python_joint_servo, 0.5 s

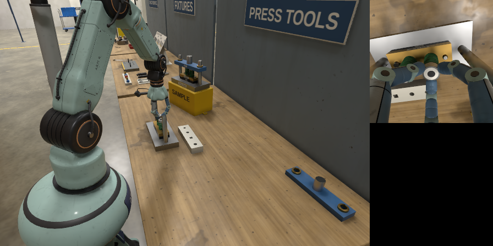R joints -47 24 113 -3 40 -1, 304 333 110, -1 1 -100, 64 77 0, 21, tips 0 -19 146, 16 10 146, -15 9 146. Torso joints 319. Base. Camera 124 -617 608, 27 83 -50, 95 -32 -2
arm.servo_j([-0.820, 0.427, 1.967, -0.057, 0.699, -0.014])
arm.gripper.move(0.021)
arm.move_thumb(0.000, -0.019, 0.146)
arm.move_index(0.016, 0.010, 0.146)
arm.move_middle(-0.015, 0.009, 0.146)
torso.move(0.319)
base.move(0.000, 0.000, 0.000)

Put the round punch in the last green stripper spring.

arm.servo_j([-0.820, 0.430, 1.969, -0.058, 0.695, -0.013])
arm.gripper.move(0.036)
arm.move_thumb(0.000, -0.028, 0.146)
arm.move_index(0.023, 0.014, 0.146)
arm.move_middle(-0.024, 0.014, 0.147)
